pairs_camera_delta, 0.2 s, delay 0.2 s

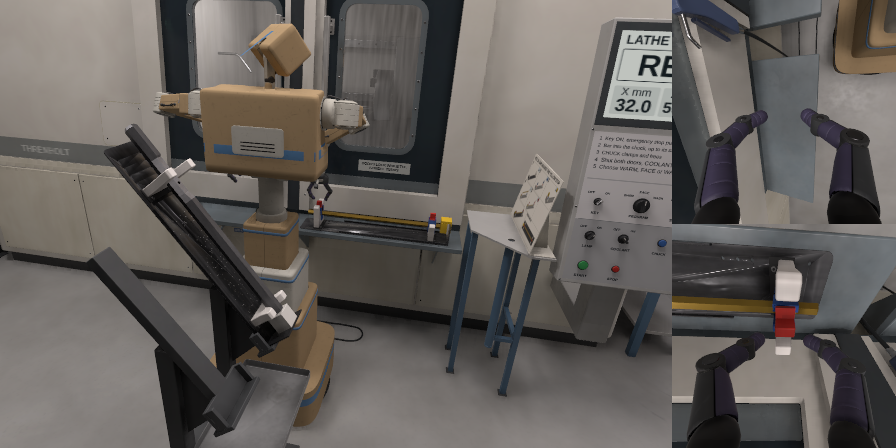R -80 -130 2095, 0 75 66, -98 -13 14, 45, tips 0 -31 145, 0 31 146. L -481 -231 2072, 20 76 61, -21 65 -74, 39, tips 0 28 146, 0 -27 147. Base. Camera 1525, 4 -92 -40

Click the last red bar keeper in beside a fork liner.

R: position x=-5 y=-57 z=-62 rotation rx=-0.2 ry=+0.0 rz=-0.1 grip=+1 thumb thumb_x=+0 thumb_y=+0 thumb_z=+0 index index_x=+0 index_y=+1 index_z=+0 | L: position x=+0 y=+0 z=+0 grip=+1 thumb thumb_x=+0 thumb_y=+0 thumb_z=+0 index index_x=+0 index_y=+0 index_z=+0
